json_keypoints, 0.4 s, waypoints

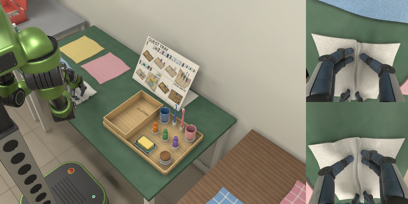R 382 202 18, 0 0 -100, -100 -1 0, 17, tips 0 -17 144, 12 17 145, -12 17 146. L 380 371 17, 1 0 -100, 100 1 1, 14, tips 0 15 143, 12 -17 145, -12 -15 145. Base. Camera -197 -1043 1312, 49 49 -72, 72 -70 0
{"right": {"points": [382.5, 201.8, 137.6, 400.7, 202.1, 17.5, 363.5, 201.8, 17.6], "thumb": [0.0, -17.0, 143.8], "index": [11.5, 17.3, 145.4], "middle": [-11.5, 17.2, 145.5]}, "left": {"points": [379.3, 371.0, 137.4, 397.0, 371.4, 17.5, 363.0, 370.9, 17.3], "thumb": [0.0, 15.3, 143.4], "index": [11.5, -16.6, 145.3], "middle": [-11.5, -15.1, 145.0]}, "base": [0.0, 0.0, 0.000]}

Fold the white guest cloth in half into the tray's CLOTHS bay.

{"right": {"points": [383.2, 201.4, 134.7, 406.5, 201.3, 14.6, 359.2, 200.9, 14.8], "thumb": [0.0, -22.5, 145.9], "index": [11.5, 20.9, 146.5], "middle": [-11.5, 20.9, 146.7]}, "left": {"points": [380.0, 371.1, 134.6, 404.4, 371.3, 14.8, 357.3, 370.7, 14.4], "thumb": [0.0, 23.1, 145.5], "index": [11.5, -21.3, 146.5], "middle": [-11.5, -22.2, 146.2]}, "base": [0.0, 0.1, 0.000]}
